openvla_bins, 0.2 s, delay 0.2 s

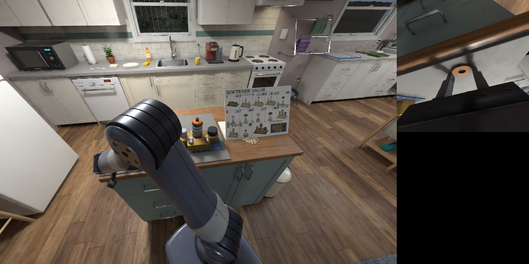R -336 155 671, -9 22 97, -99 9 -11, 44. Base. Camera 1499, 0 -74 -67

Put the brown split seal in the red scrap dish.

130 116 117 128 128 128 79 128 128 128
